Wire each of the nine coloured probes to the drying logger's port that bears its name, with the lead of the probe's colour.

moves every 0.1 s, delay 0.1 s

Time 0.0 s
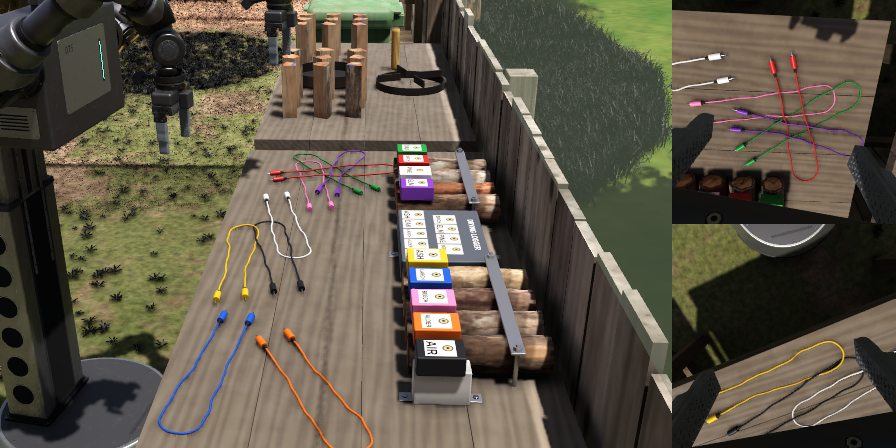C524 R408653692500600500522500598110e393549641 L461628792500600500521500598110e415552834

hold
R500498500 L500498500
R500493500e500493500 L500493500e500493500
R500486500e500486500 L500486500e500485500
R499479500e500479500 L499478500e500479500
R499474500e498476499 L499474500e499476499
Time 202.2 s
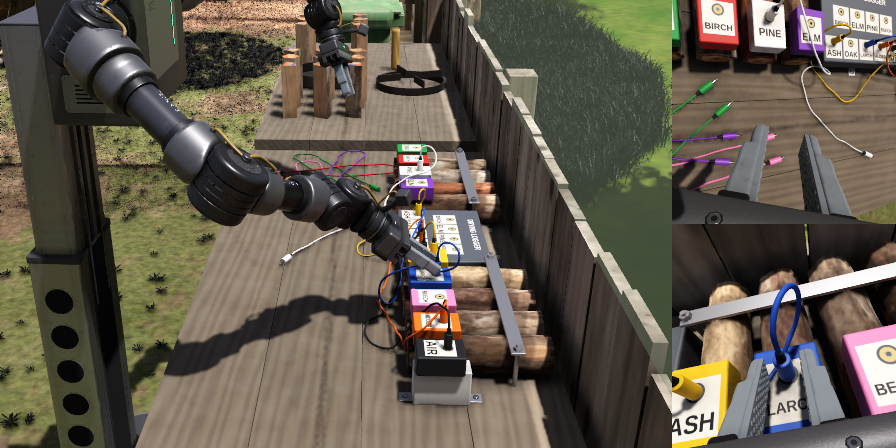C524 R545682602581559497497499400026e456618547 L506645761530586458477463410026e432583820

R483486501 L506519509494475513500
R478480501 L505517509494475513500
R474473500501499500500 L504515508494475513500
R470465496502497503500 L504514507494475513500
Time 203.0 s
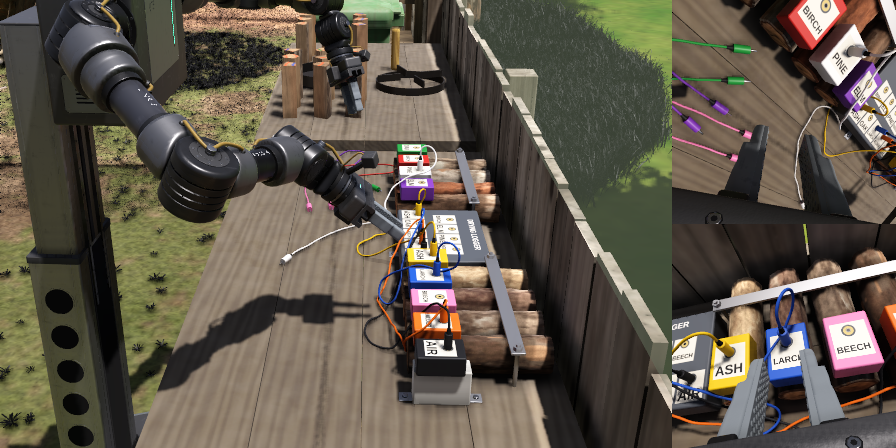C524 R524660596574567508506505400026e443604528 L510658767526589462553454429026e437588817

R458475452509486521500 L504511506495474512500
R457476451509486521500 L504511506495474511500
R457476452509487519500 L503511505495474511500
R459476454507489515500 L503512506495474511500e506503497
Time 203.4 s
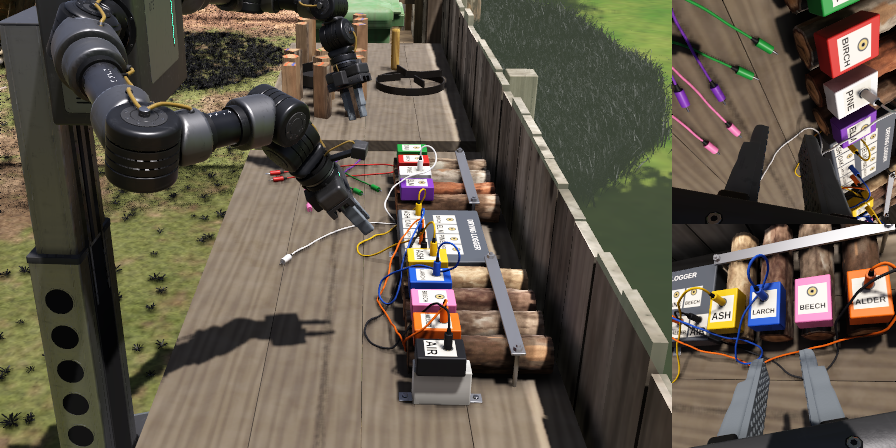C524 R507650577551581528521520404026e426587513 L512663770525590465581461457026e439591816

R463478458506491511500 L504512506495474511500
R471482467504495507500 L505513506495474511500
R480488478502497504500 L504514506496474511500
R490494489 L504515507496473511500
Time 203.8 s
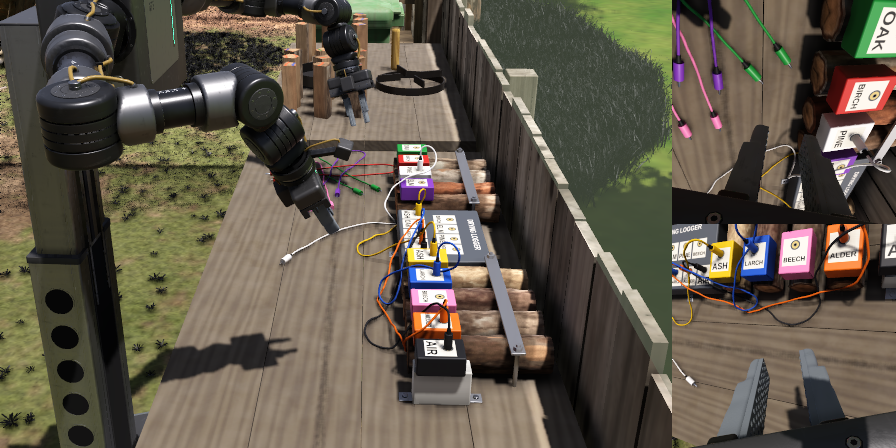C524 R493641562537584538527530408026e412580508 L513668772523592467596473493026e441593814

L505516507496473511500
R500500500500500501500 L505518507496473510500
L505520508496473510500
L505522508496475509500
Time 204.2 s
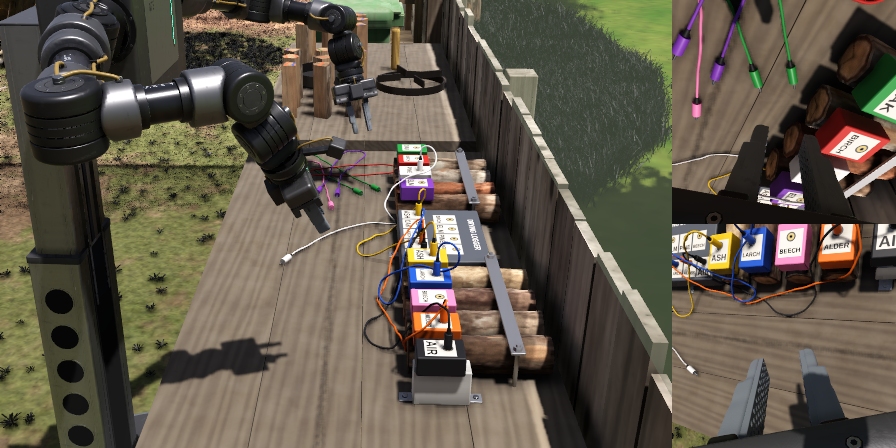C524 R492640560536585539527530409026e412580508 L515675775521593470595488530026e444597812

L504524507496477508500
L503522506498484506500
L503518505499491503500
L502511503
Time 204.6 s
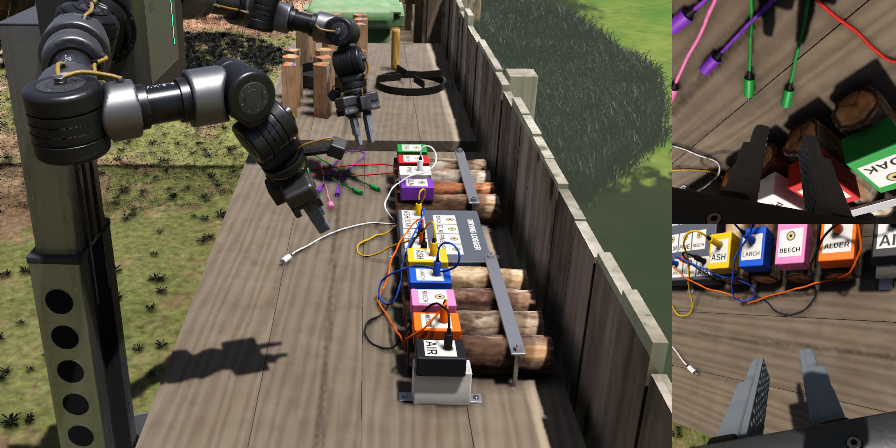C524 R492640560536585539527530409026e412580508 L517683777519594472583500556026e446601809

L500505501500499500500
hold
hold
L500499500
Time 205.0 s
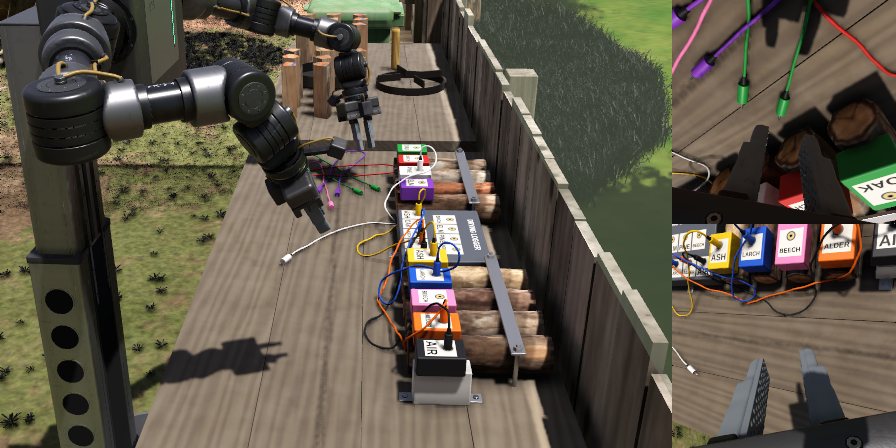C524 R492640560536585539527530409026e412580508 L517686778520594472582500557026e446602809

hold
L501500500
L501505498499500499500
L502511496497500498500
L504520492493499495500
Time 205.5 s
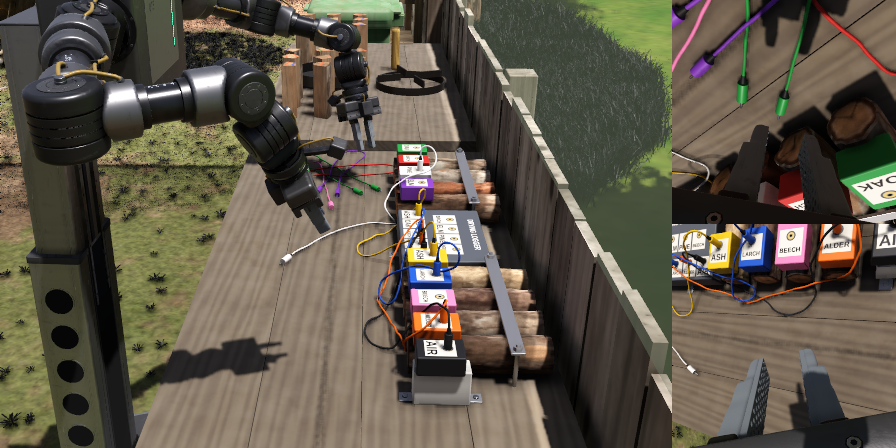C524 R492640560536585539527530409026e412580508 L517687777521593471582500557026e446603808

R500500500 L507528489489499492500
L508534487486498490500
L509536487486498490500
L508532489491499493500
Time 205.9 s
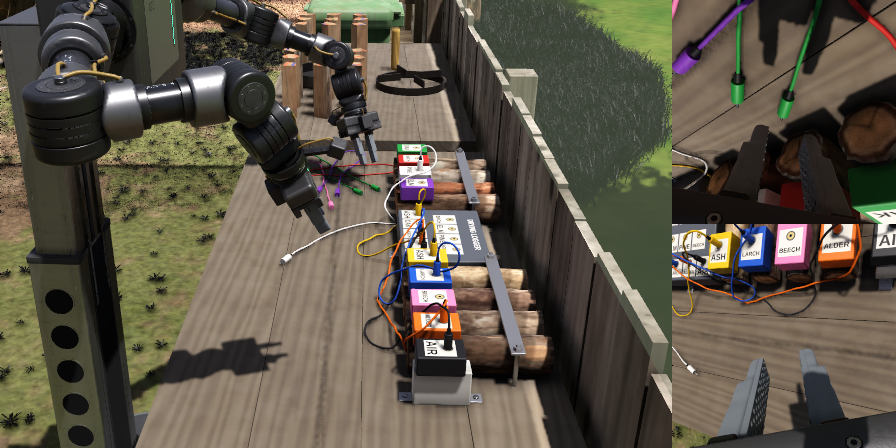C524 R492640560536585539527530409026e412580508 L520698773531585458581500559026e443613806

L506528490
L504520493499500499500
L502514497
L501508500
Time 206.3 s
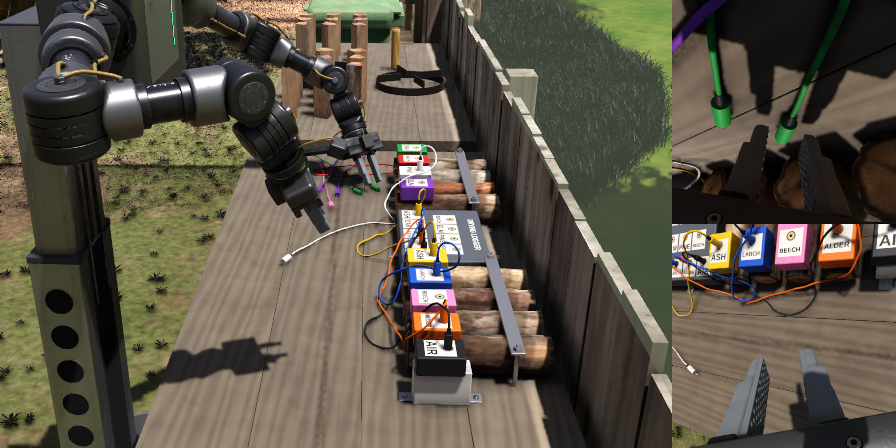C524 R492641560536585539527530409026e412580508 L523708770534581453581500559026e445619801

L500505500500500500473
L500502500
hold
hold
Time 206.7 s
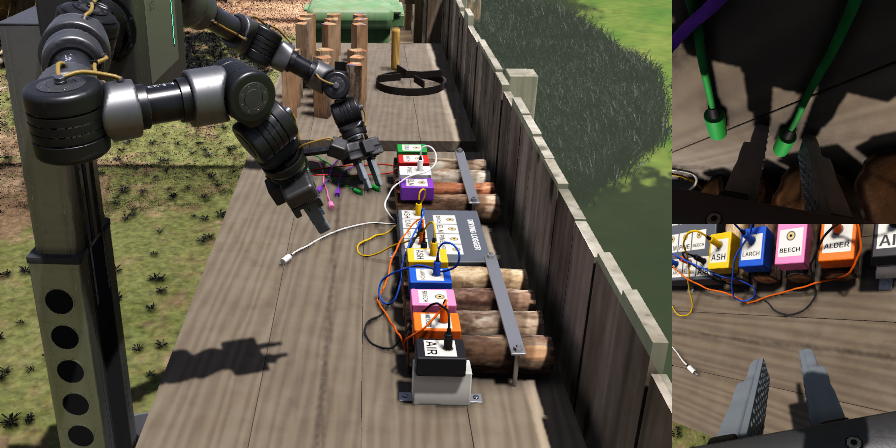C524 R492640560536585539527530409026e412580508 L523710770534581452581500559014e446620800

hold
hold
hold
hold
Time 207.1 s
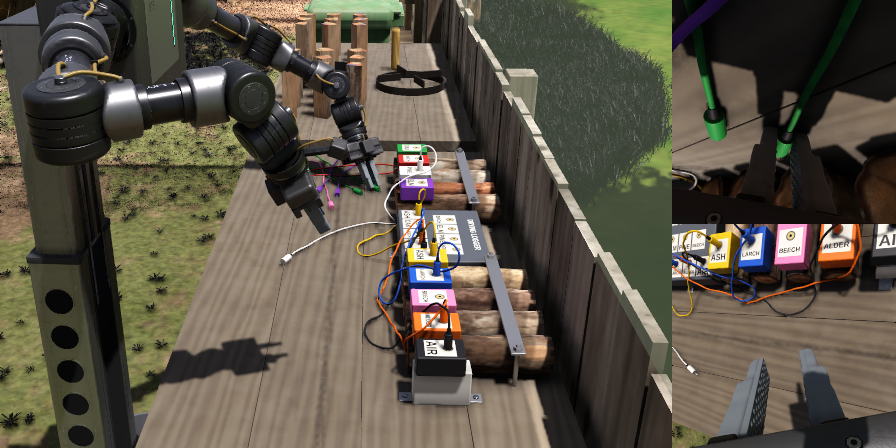C524 R492640560536585539527530409026e412580508 L523710770534581453581500559012e446620800

L500496500
L500490500
L500482500
L499475500501501499500
L499470501504506494500e490480517
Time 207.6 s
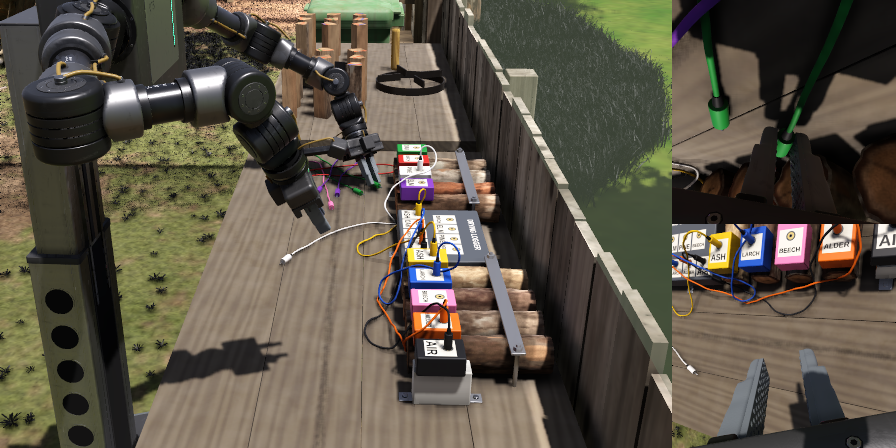C524 R492641560536585539527530409026e412580508 L523705769534581453581500559012e444616803

L500469501508512488500
L500473501512516484500
L499477501514518482500
L499481501515519482500
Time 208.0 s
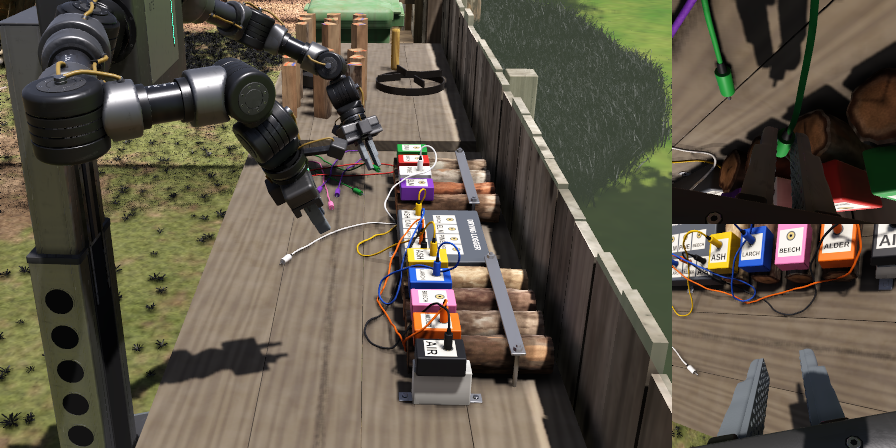C524 R492640560536585539527530409026e412580508 L523694770541581457588479543012e439608810

L499484501516519482500
L500486502517518482500
L500486502518518483500
L500487502519518484500
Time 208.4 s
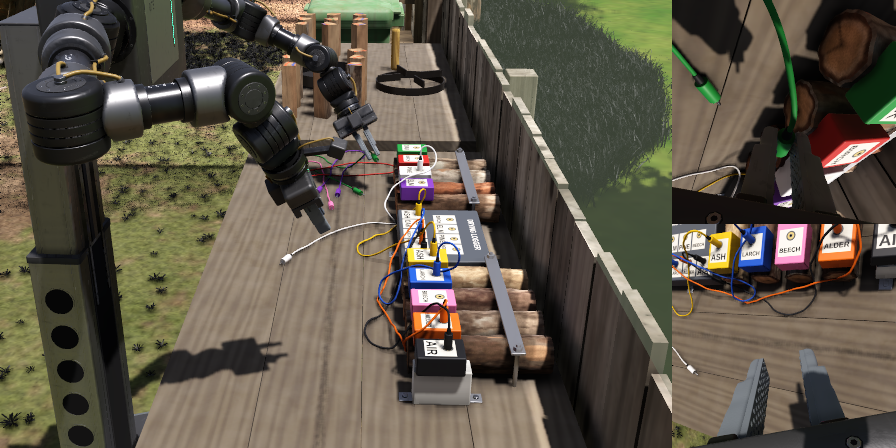C524 R492640560536585539527530409026e412580508 L522688771550579464586450511012e434604814

L499488503519518485500
L499489503519517485500
L500489504520517485500
L499490504521517486500
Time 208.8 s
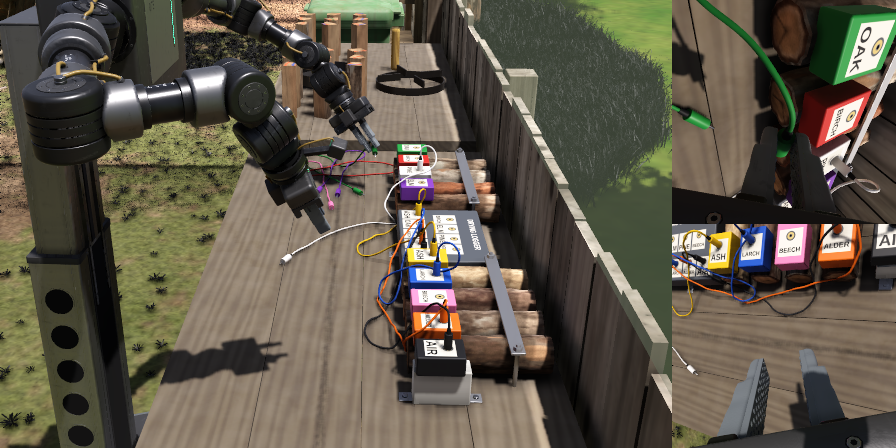C524 R492640560536585539527530409026e412580508 L522683772559576471572435475012e431601816

L499490505522517486500
L499490505522517487500
L500490505522516488500
L499489506523516488500
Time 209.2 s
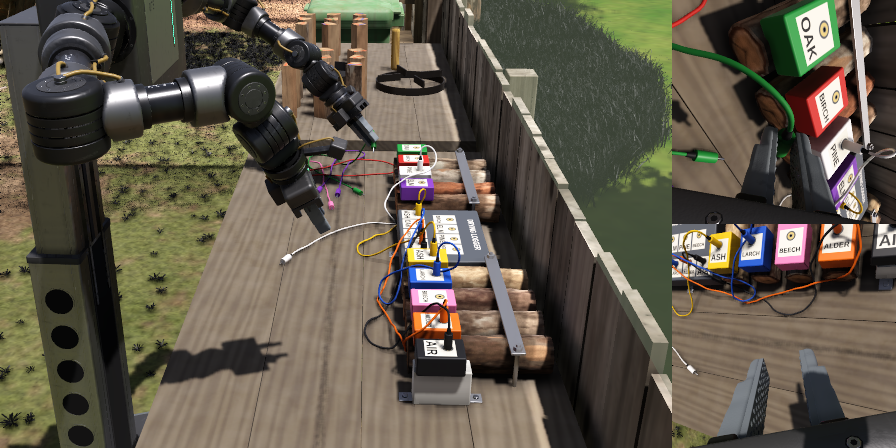C524 R492640560536585539527530409026e412580508 L522679774566572479549437440012e428598818

L499489506524516489500
L499489507524515489500
L499488507525515490500
L498487509525514491500
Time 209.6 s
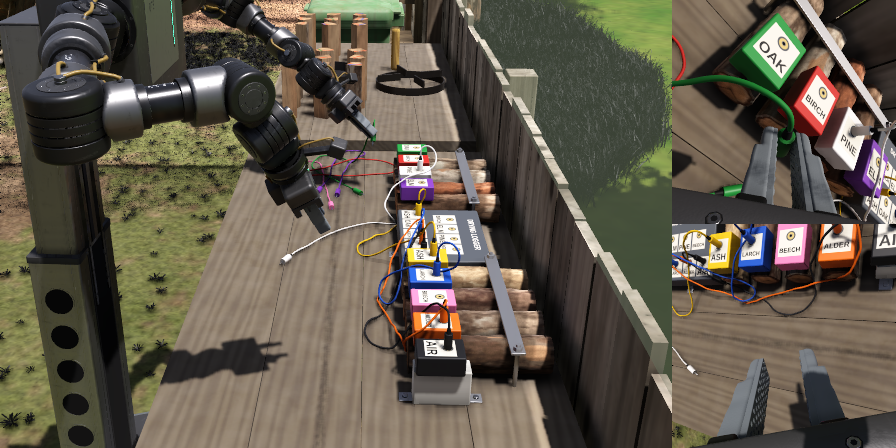C524 R492640560536585539527530409026e412580508 L522674777573567487525456414012e425596819

L499485510525514491500
L499484513525513492500
L498484513523511493500
L498485513517508495500
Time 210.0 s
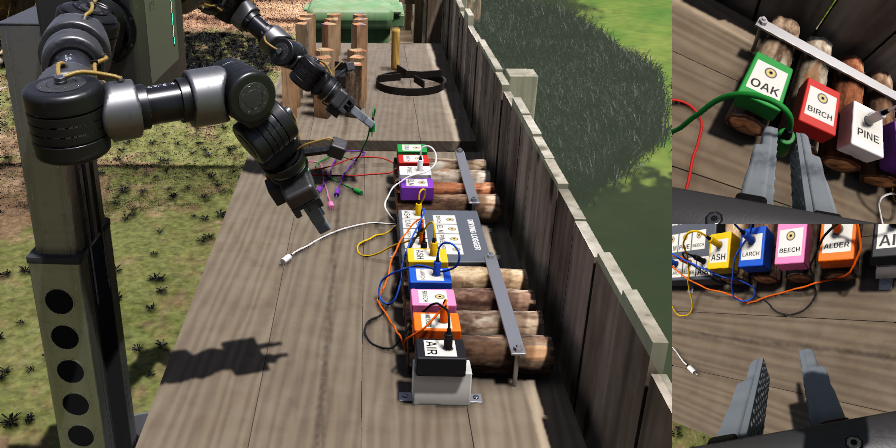C524 R492640560536585539527530409026e412580508 L521668781579561495503487401012e422593821

L498487512510505497500
L499491508
hold
hold
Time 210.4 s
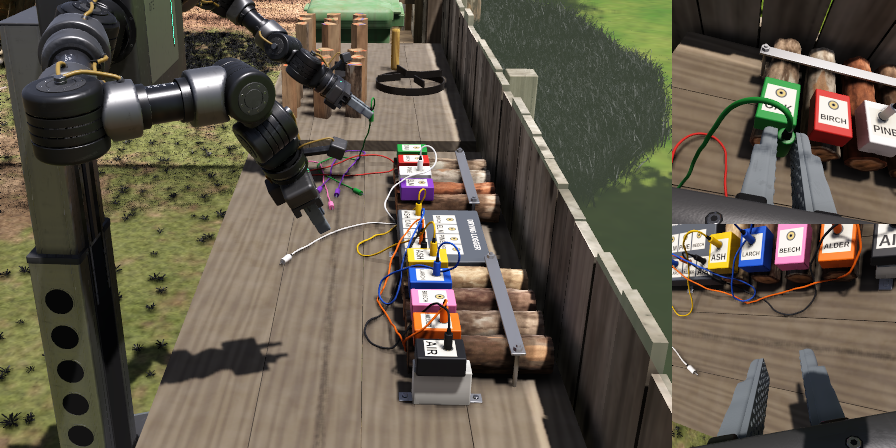C524 R492640560536585539527530409026e412580508 L520663785581559497497500400012e420590822

hold
hold
L506500500
L513500500
L523500501
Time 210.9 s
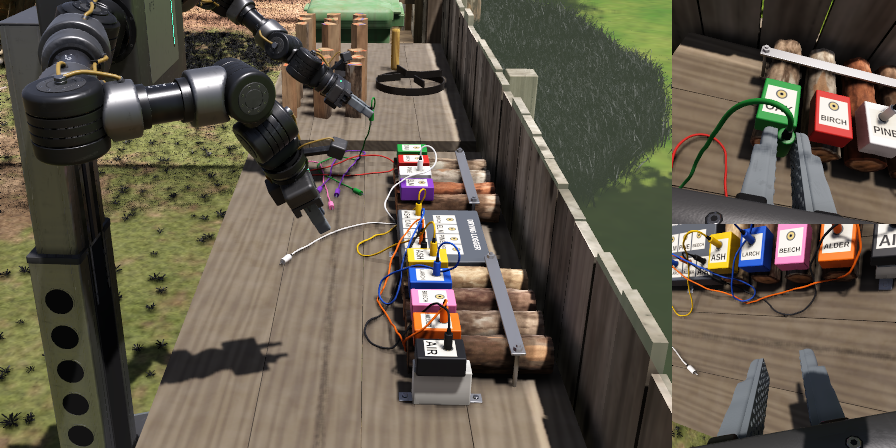C524 R492640560536585539527530409026e412580508 L522664785581559497497500400012e422591821

L532500502e521510492
L539503501
L542506501
L538515500
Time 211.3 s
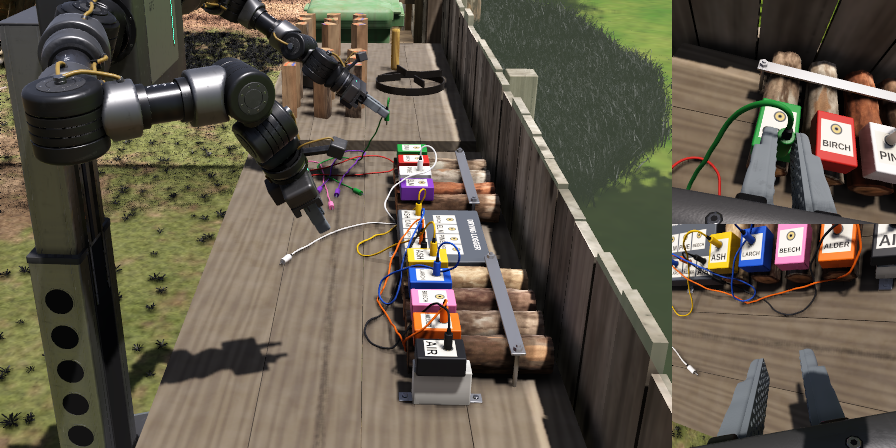C524 R492640560536585539527530409026e412580508 L535664785581559497497500400012e431597817

L533522499
L525524498501500500500
L520522498
L513517498
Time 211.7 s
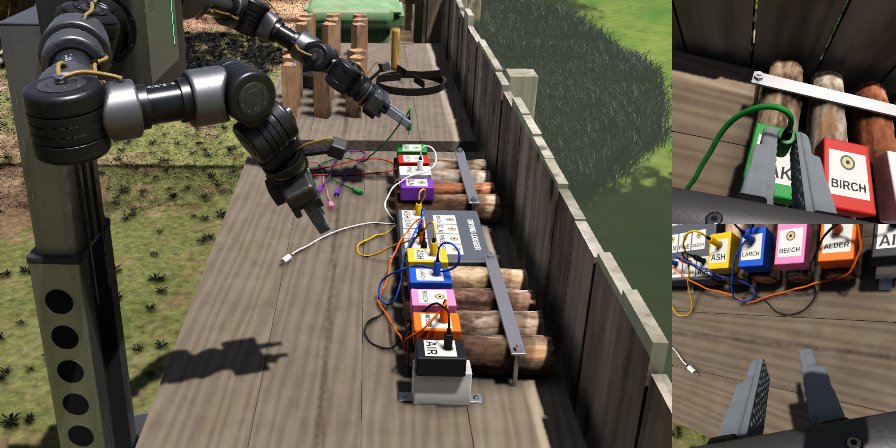C524 R492640560536585539527530409026e412580508 L548673785581559497497500400012e440605811

L509513498
L504508500
L502505500
L500504501
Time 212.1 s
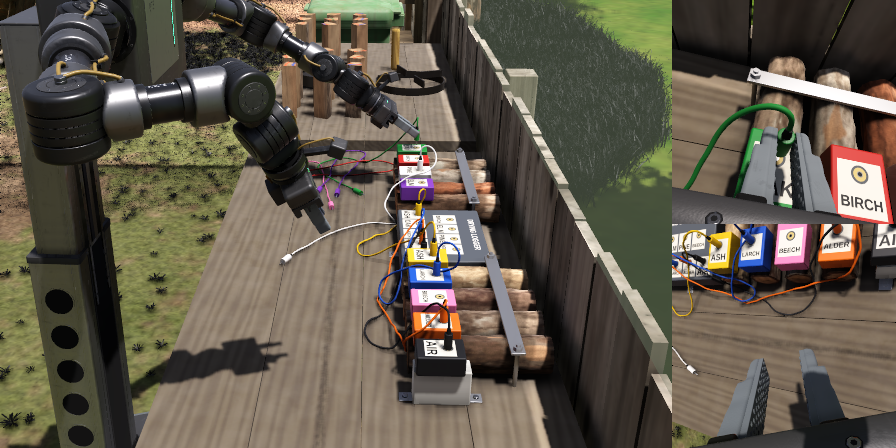C524 R492641560536585539527530409026e412580508 L551678785581559498497500400012e442608808

L500504500
L499505500
L499505499
L500506500
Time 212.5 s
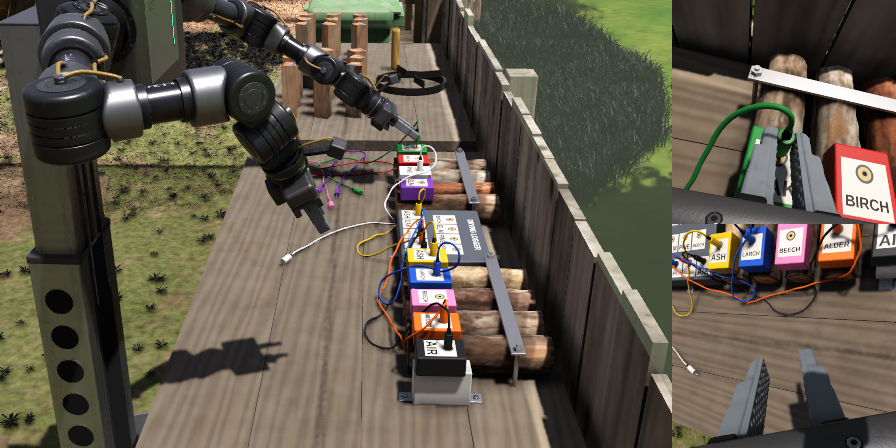C524 R492640560536585539527530409026e412580508 L551680785581559498497500400012e443609808

L500506500
hold
hold
hold
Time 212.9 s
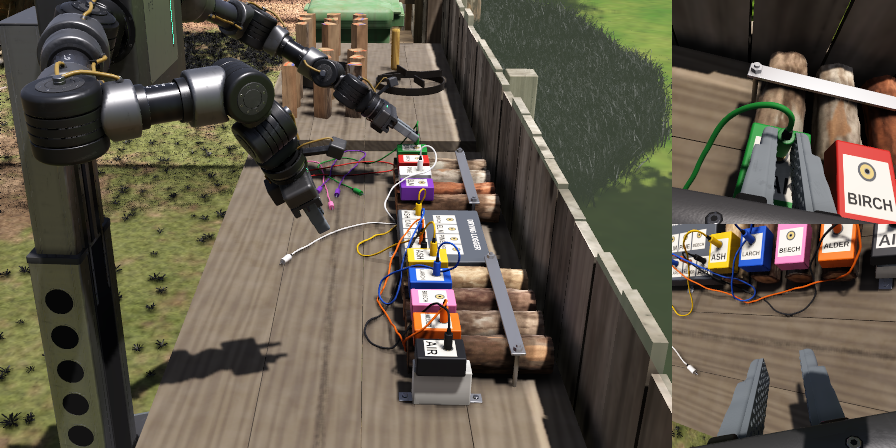C524 R492640560536585539527530409026e412580508 L551680785581558498497500400012e443610807

L500507500
L500511500
L500513500
L500514500
